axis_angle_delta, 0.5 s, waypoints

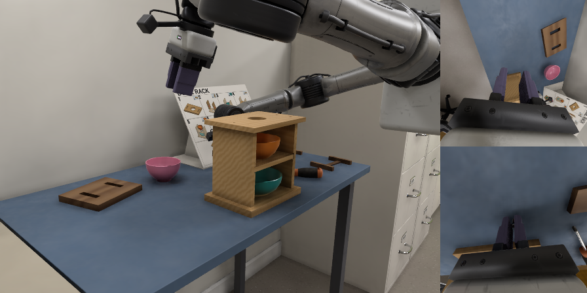R 537 33 27, 0 0 -100, -12 -99 0, 8. L 402 401 319, 27 12 -96, 90 -39 20, 26. Base. Camera -71 915 368, 57 -79 -24, -81 -59 1

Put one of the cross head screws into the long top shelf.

right position: -1.0 -0.1 19.2; rotation: 0.98 0.19 0.01 0.5; gripper: 0.0
base: 0.0 0.0 0.0
